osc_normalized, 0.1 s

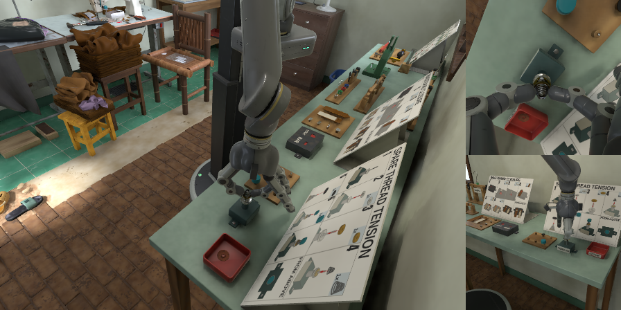R 495 -415 81, 0 0 -100, 65 76 0, 16, tips 0 -23 158, 30 105 171, 0 17 161, -30 110 169. Camera 825 -748 603, -59 48 -65, 58 81 8

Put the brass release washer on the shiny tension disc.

[0.001, -0.003, -0.023, 0.000, 0.000, 0.000, 0.98, 0.000, 0.000, 0.000, 0.000, 0.000, 0.000, 0.000, 0.000, 0.000, 0.000, 0.000, 0.000]
